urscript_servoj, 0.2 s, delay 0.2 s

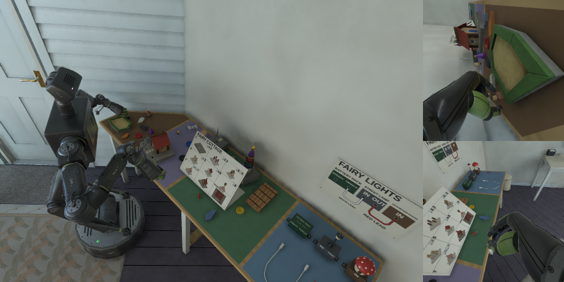R joints 93 80 -77 135 61 -89 133, 443 -321 1123, 47 39 -79, 41 -89 -20, 6, tips 15 37 124, 24 57 126, 6 57 125, -10 40 66, -21 39 60. L joints -48 27 51 99 -73 56 43, 233 539 840, 64 37 -68, -50 87 0, 21, tips 15 -22 125, 15 -72 126, 6 -43 75, -10 -40 66, -22 -39 60. Torso joints 467. Base. Camera 421 -1102 2102, 23 68 -70, 96 -25 7
servoj([1.6240, 1.3982, -1.3525, 2.3567, 1.0693, -1.5464, 2.3248]) # right
rq_move(240) # right
set_thumb([0.015, 0.037, 0.124]) # right
set_index([0.024, 0.057, 0.126]) # right
set_middle([0.006, 0.057, 0.125]) # right
set_ring([-0.010, 0.040, 0.066]) # right
set_little([-0.021, 0.039, 0.060]) # right
servoj([-0.8353, 0.4707, 0.8937, 1.7244, -1.2789, 0.9790, 0.7523]) # left
rq_move(200) # left
set_thumb([0.015, -0.022, 0.125]) # left
set_index([0.015, -0.072, 0.126]) # left
set_middle([0.006, -0.043, 0.075]) # left
set_ring([-0.010, -0.040, 0.066]) # left
set_little([-0.022, -0.039, 0.060]) # left
set_torso([0.467])
set_base([0.000, 0.000, 0.0000])

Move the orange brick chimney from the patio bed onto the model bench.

set_thumb([0.015, 0.036, 0.124]) # right
set_middle([0.006, 0.057, 0.126]) # right
servoj([-0.8091, 0.4651, 0.8658, 1.6781, -1.2764, 0.9842, 0.7008]) # left
rq_move(199) # left
set_ring([-0.010, -0.040, 0.067]) # left
set_little([-0.021, -0.039, 0.059]) # left
set_base([0.000, 0.000, -0.0001])
